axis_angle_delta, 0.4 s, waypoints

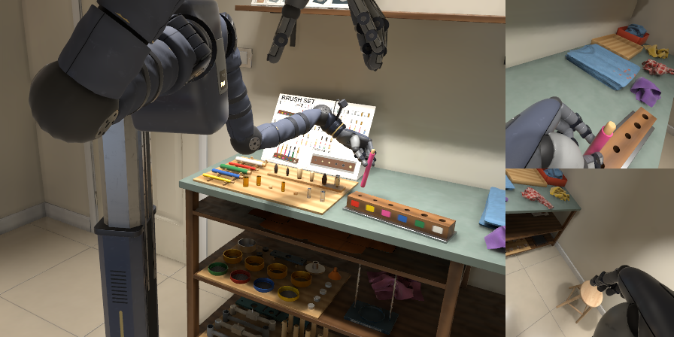R 315 -469 582, 0 0 -100, 100 0 0, 96, tips 15 -12 123, 21 106 124, 4 106 125, -13 107 122, -28 104 102. L 538 432 159, 30 -69 -66, -88 -46 8, 3, tips 15 -34 125, 16 -61 126, 7 -44 68, -10 -41 61, -21 -40 55. Base. Camera 282 -1073 643, -7 94 -33, 100 9 3

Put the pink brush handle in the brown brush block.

right position: 0.0 0.0 0.0
left position: 7.1 -7.1 -0.8; rotation: -0.69 -0.66 -0.29 11.7; gripper: 0.0; thumb: 0.0 -0.5 -0.1; index: 0.0 0.4 -0.1; middle: 0.0 0.0 0.0; ring: 0.0 0.0 0.0; little: 0.0 0.1 0.1
base: 0.0 0.0 0.0
